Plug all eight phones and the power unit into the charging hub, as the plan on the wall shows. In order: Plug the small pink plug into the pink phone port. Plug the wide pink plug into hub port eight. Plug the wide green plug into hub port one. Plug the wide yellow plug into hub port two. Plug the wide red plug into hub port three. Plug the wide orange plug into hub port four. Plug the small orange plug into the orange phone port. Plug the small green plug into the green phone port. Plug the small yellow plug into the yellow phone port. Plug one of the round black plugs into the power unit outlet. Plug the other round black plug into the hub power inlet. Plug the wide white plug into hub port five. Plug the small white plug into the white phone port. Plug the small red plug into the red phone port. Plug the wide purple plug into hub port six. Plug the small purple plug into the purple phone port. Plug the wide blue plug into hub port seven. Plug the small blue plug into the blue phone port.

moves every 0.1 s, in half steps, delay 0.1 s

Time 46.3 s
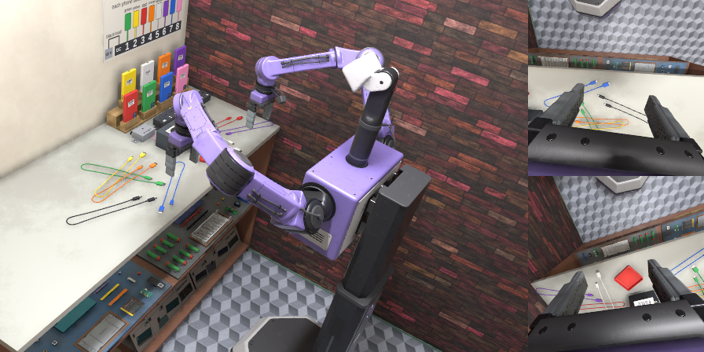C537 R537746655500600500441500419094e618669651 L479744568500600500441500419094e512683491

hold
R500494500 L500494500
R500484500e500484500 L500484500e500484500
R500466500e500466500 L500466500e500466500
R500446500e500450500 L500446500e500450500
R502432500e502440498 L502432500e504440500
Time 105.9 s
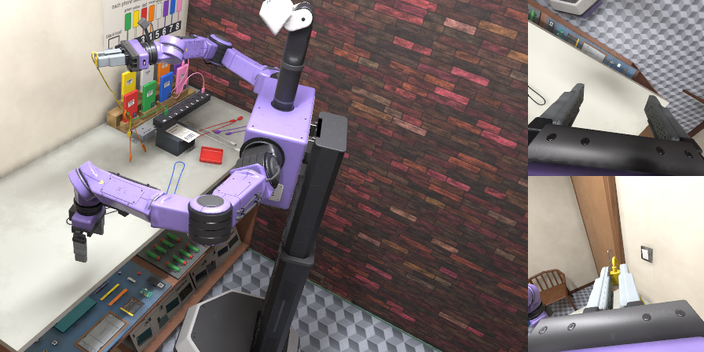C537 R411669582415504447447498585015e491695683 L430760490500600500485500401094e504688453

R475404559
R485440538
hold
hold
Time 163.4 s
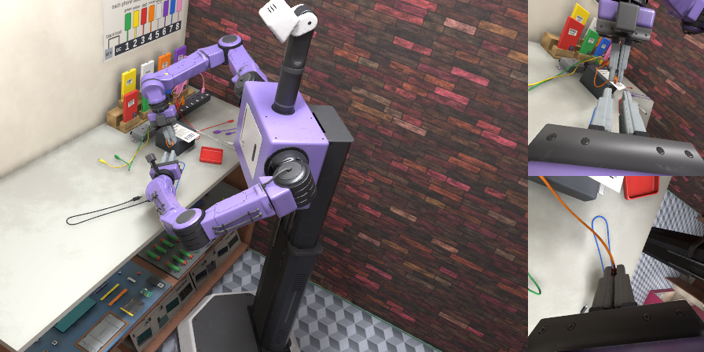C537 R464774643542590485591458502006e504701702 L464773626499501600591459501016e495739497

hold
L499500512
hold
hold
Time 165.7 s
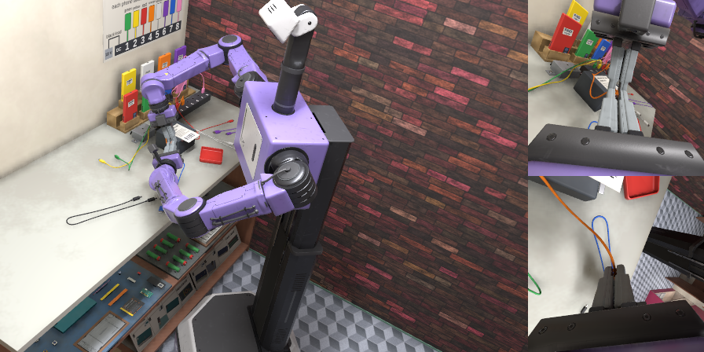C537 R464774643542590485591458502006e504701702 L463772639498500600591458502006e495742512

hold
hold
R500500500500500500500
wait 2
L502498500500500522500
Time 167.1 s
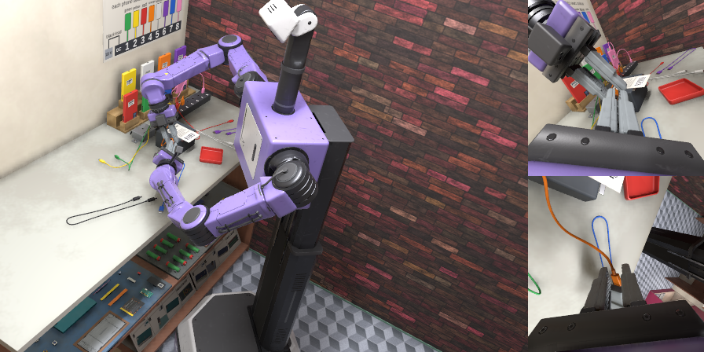C537 R464774643542590485591458503020e503701702 L463772639498500600577563502006e499748512

L500500498499500578500
L500500500500500538500
hold
hold
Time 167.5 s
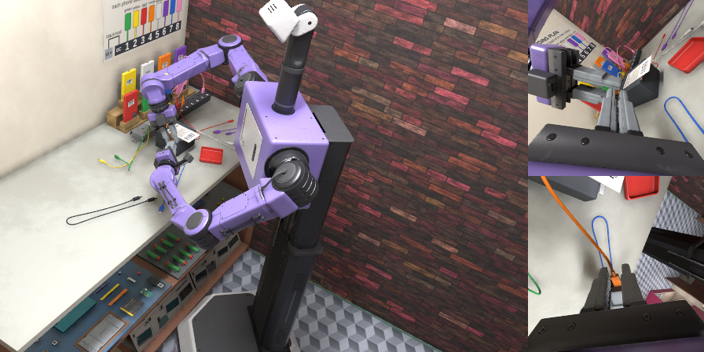C537 R464774643542590485591458503020e503701702 L463772639498500600543590501006e502751512

hold
hold
R500500498500500500480
hold
hold
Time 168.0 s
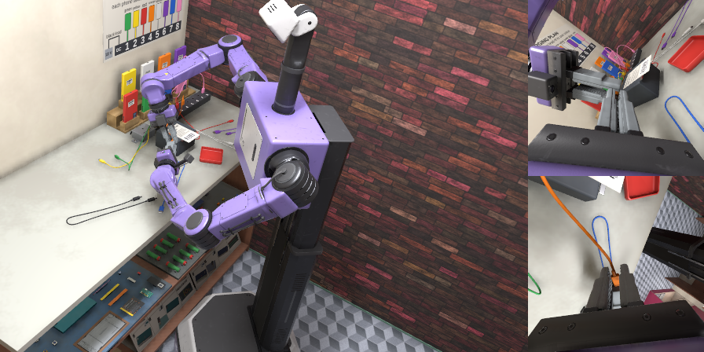C537 R464774643542590485591458503012e503701702 L463772639498500600542591501006e502751512

hold
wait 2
L500500500500500500518
hold
hold
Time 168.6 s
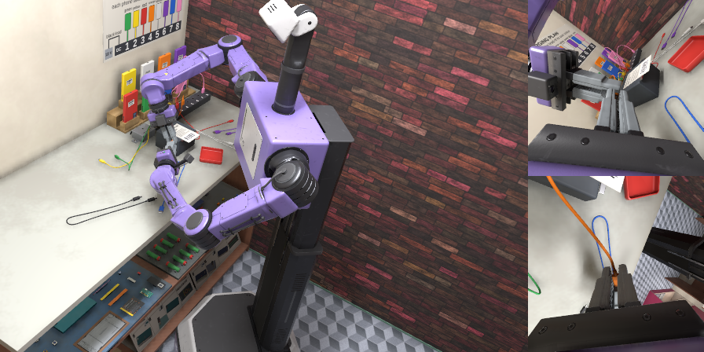C537 R464774643542590485591458503012e503701702 L463772639498500600542591501020e502751512

hold
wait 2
L501500472
R500496504 L504498437498500500500
R496482518 L506496393490500501500
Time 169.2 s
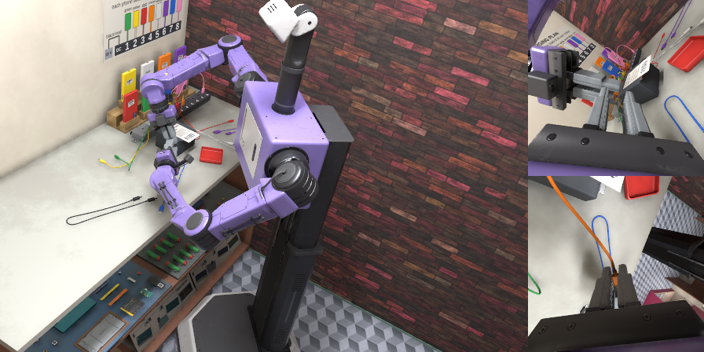C537 R464774643542590485591458503012e503701702 L463772638498500600542591501024e502751511

R490462539 L507492359482500504500
R479446576505494506500 L509490336474500504500e495428340
R472438609507488509500 L512490326470500505500
R468438634512476519500 L511488324466500503500
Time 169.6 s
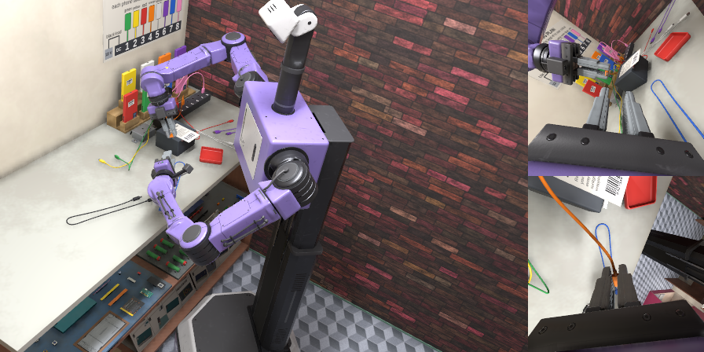C537 R462769650541590486591459504012e506698702 L464772616497510599541591492024e501746492

R469440644516468525500 L513486324464502503500
R470444649523460530500e564436500 L511486324462502504500
R470446651527456534500e568434496 L511486324460502504500
R472450653531452535500e567434490 L511486324460502504500
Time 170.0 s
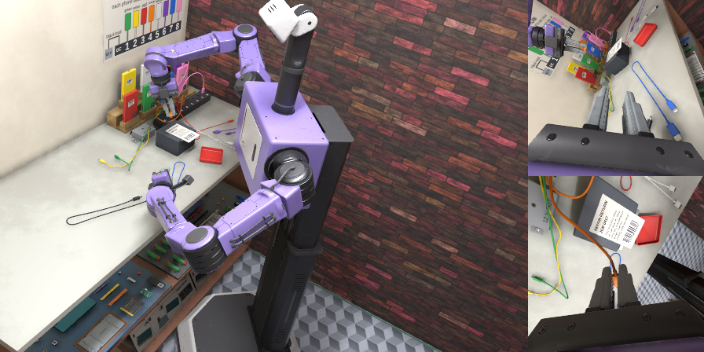C537 R456760672529596499594471516012e515689703 L466770589496529596539589475024e504727469

R475452655533450535500e573440487 L511486324458502502500
R476456655537450533500e575448485 L511486324458502502500
R479458657537450533500e575458483 L511486324456504502500
R479460657539450532500e577468483 L511486324456504502500
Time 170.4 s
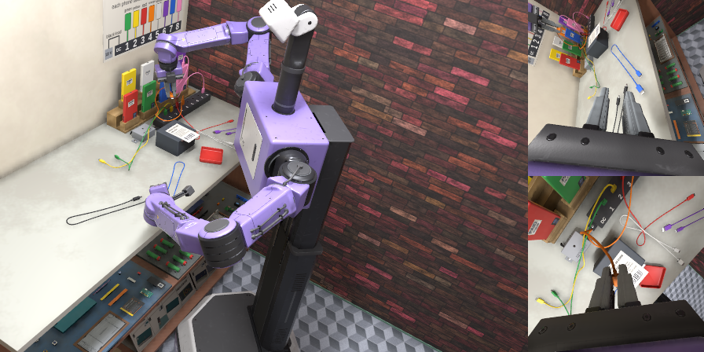C537 R452752696509597521592484537012e526680702 L468768562496549587537582456024e512705455

R481462657539450532500e577478483 L511486324454504502500
R482464654541452534500e577488483 L511486324454504502500e593428467
R482468654544454536500e577500485 L511488324452506503500e592444473
R484472650544454540500e577514485 L511488324450506501500e588458478
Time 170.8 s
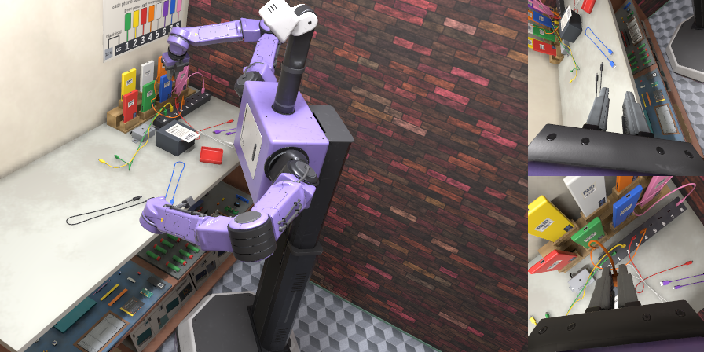C537 R449747720484590540582489557012e537675699 L470766534496568574535570438024e527690447

R484474644544456542500e573530489 L509488324450506501500
R485478638545458546500e571544491 L509488322448506501500
R484482628543462552500e564564496 L509488322448506501500
R483488618541464556500 L509488320448506499500
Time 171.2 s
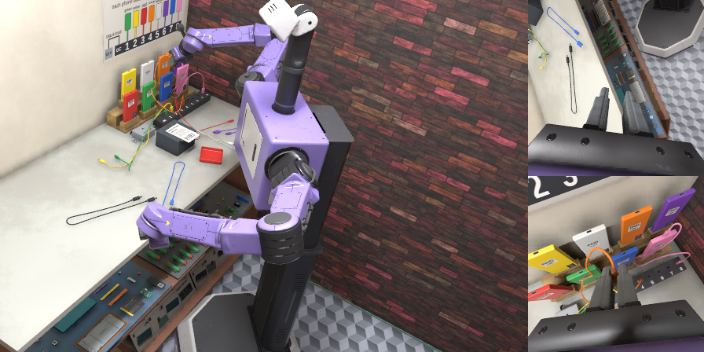C537 R446743743455573552569491572012e549679697 L471764507497584554532552421024e541685444

R482492608540466561500 L509488320448508499500
R481498598536468561500 L509486320447508497500
R476504591532470561500 L509486322447508497500e538504496
R464512590525474556500 L509486320445508497500
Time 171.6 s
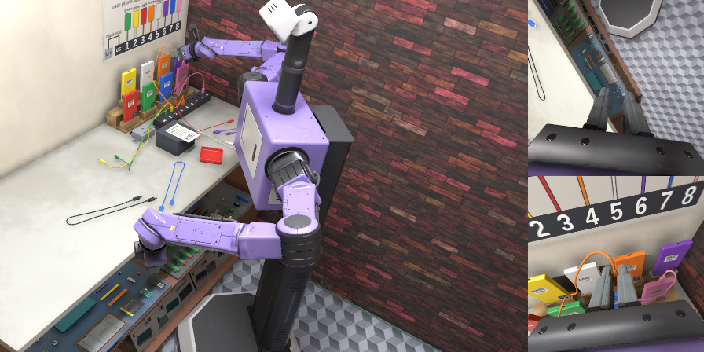C537 R444741761427543554558495582012e557694697 L473762480498595530529529409024e550684443

R452516587521478548500 L508486327447508497500
R445518576513486533500 L506488349458508498500
R443516560508492519500 L505490381470506497500
R457510536 L505494423
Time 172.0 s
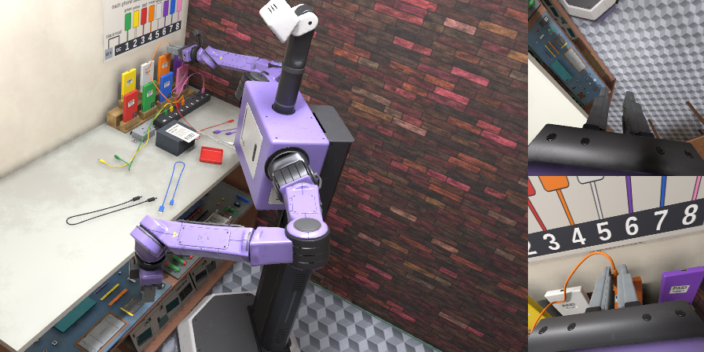C537 R437743774414518548549500587012e552714699 L474760455499600506525506403024e555685442

R475504516
hold
hold
hold
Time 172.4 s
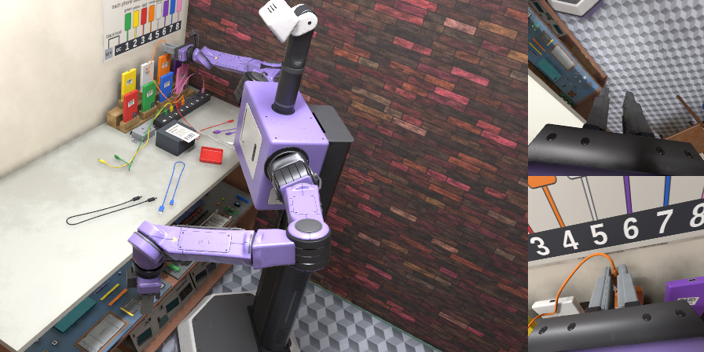C537 R433744777413516548548500588012e545717701 L474760448500600501524500403024e556686442

hold
hold
hold
R498502498
R498506498
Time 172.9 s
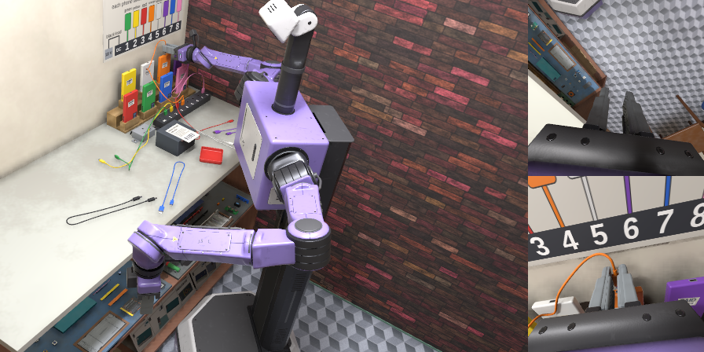C537 R433744777413516548548500588012e545717701 L474759448500600500524500403024e556686442

R498510498
R498514500
R500516500
R500518500
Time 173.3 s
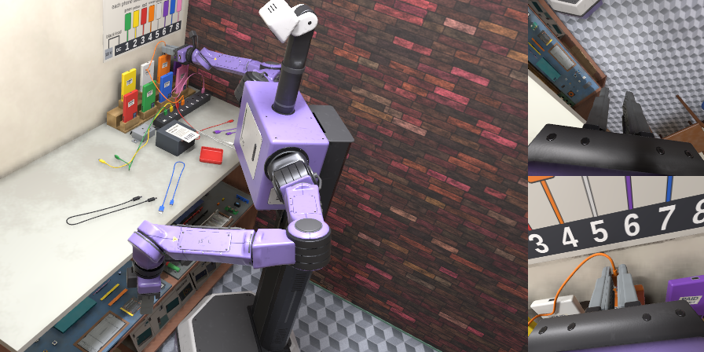C537 R432746777413515548548500588012e544718701 L474759448500600500524500403024e556686442

R500520500
R500524500500498498500
R500528500
R498530502
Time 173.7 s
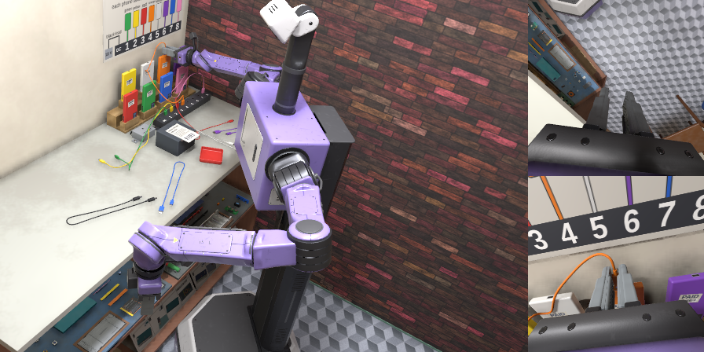C537 R433747777413514547548500588012e544721700 L475760447500600500524500403024e556685442

R498530502498500496500
R496520502
R498512502
R498504502
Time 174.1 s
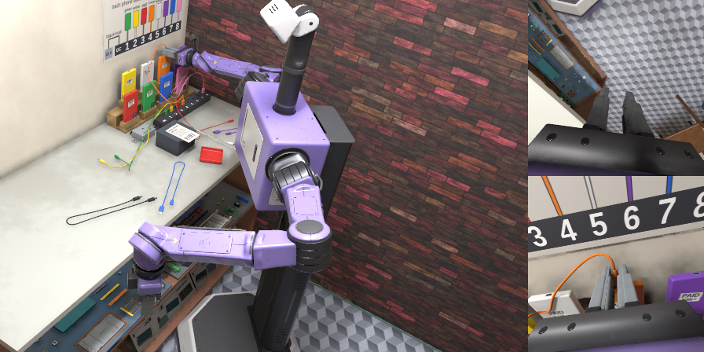C537 R433748777413513547548499588012e544722700 L475760447500600500524500403024e556686442

hold
hold
hold
R500502500
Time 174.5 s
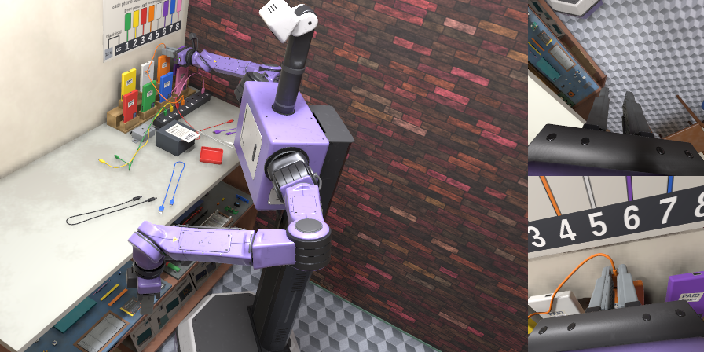C537 R432748777413515547548499588012e544720700 L474760448500600500524500403024e556686442

hold
hold
R498502500500500500510
hold
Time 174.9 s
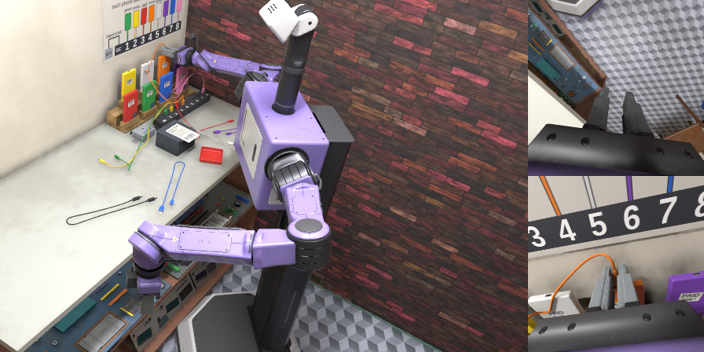C537 R432748777413515547548499588012e544720700 L474759448500600500524500403024e556686442

hold
hold
R504500498
R525500484500500498500
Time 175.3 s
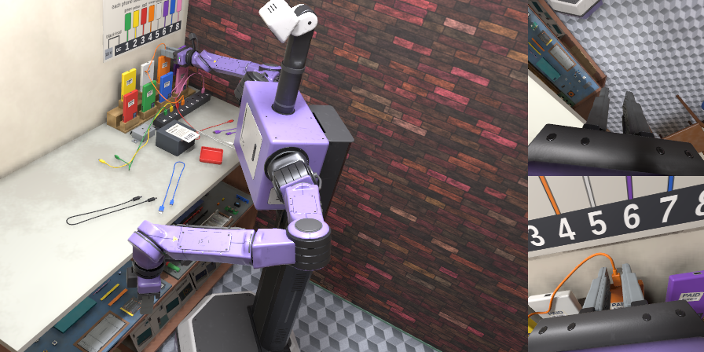C537 R432748777413515547548499588022e544720700 L474759448500600500524500403024e556686442

R547500467497504494500
R559500448496512480500
R558496436494522462500
R545494421495526448500
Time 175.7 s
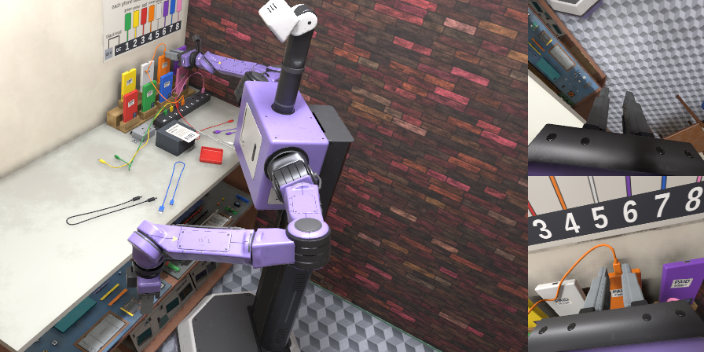C537 R439749772416521550551498586022e551720698 L474759448500600500524500403024e556686442

R530492411494528440500
R512494398498524434500
R497498388501518430500
R484506375509504421500
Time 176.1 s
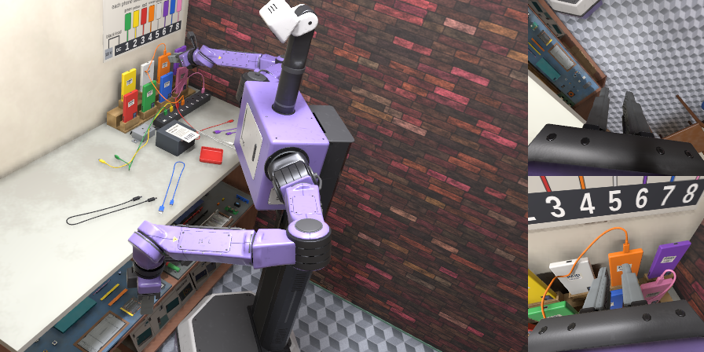C537 R443747759434545560559482579022e557707697 L474760448500600500524500403024e556686442

R475514366514490416500
R467522363518472416500
R463526367522458418500e407436517
R462530379525444423500
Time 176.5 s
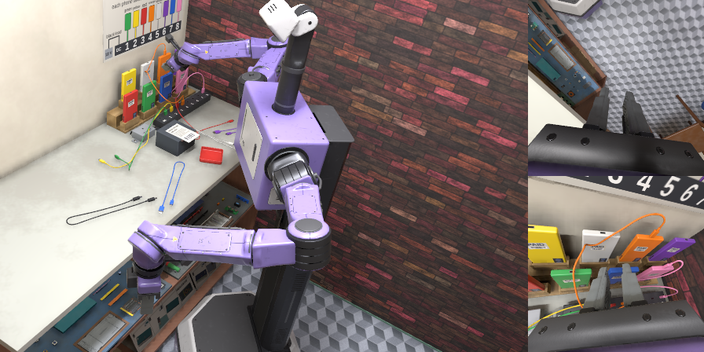C537 R440748739454564562541454579022e547692701 L474760448500600500524500403024e556686442

R465530389525434427500
R468530401526428433500 L500500500
R471528406526424437500
R472526414527422441500
